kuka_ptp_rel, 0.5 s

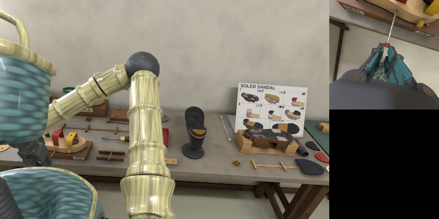R joints 117 1 69 118 -91 -68 -60, 519 209 60, 30 -2 -95, -8 -100 0, 13. Torso joints 538. Base. Camera -153 -215 787, 84 -9 -53, -6 -100 7

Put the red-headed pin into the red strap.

PTP_REL {A1 -0.81, A2 1.07, A3 -0.67, A4 -2.43, A5 -0.10, A6 0.18, A7 -3.36}
GRIP(0.0)
SET_torso({t1 1.0})
